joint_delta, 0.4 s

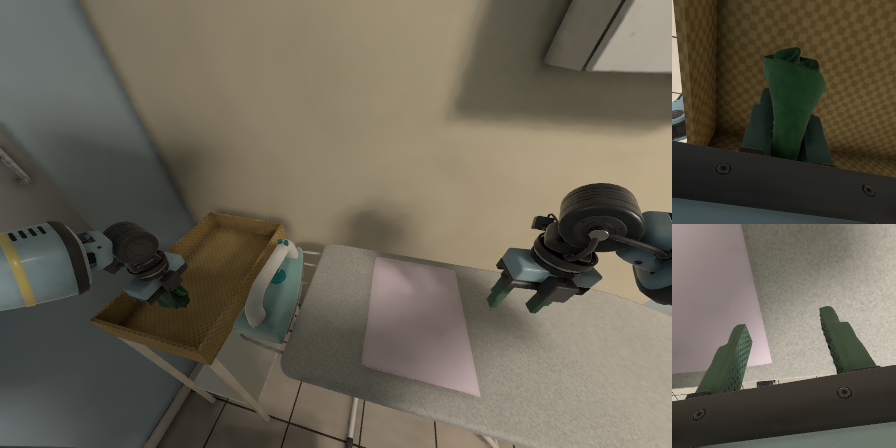R joints 99 69 -77 122 -91 95 -121, 400 -327 1003, 0 1 -100, -11 -99 -1, 60. L joints 107 65 -110 95 87 -69 107, 466 424 865, -1 0 -100, 97 -23 -1, 17. Torso joints 464. Base. Head 2 40. Camera 161 3 1391, 76 2 -65, 3 -100 0

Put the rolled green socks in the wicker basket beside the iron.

L437498479489461575521497 B500500500
